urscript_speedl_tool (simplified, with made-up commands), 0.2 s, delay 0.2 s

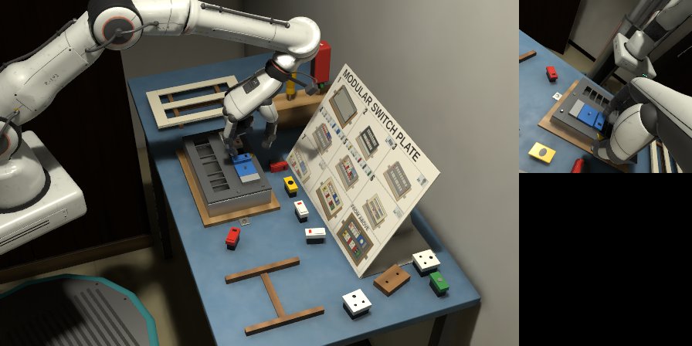R -30 1045 1246, 1 100 0, -95 1 -31, 38, tips 21 26 177, 22 107 179, 9 62 96, -14 57 84, -31 56 76. Base. Camera 1155, 0 67 74, 100 1 0

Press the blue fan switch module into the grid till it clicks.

speedl(in_tool([-0.002, -0.005, 0.051, 0.02, 0.01, -0.03]), a=5)
rq_move(182)
set_thumb([0.000, 0.000, 0.000])
set_index([-0.005, -0.001, 0.000])
set_middle([0.000, -0.005, 0.005])
set_ring([0.000, -0.001, 0.009])
set_little([0.000, 0.005, 0.006])
set_base([0.000, 0.000, 0.00])
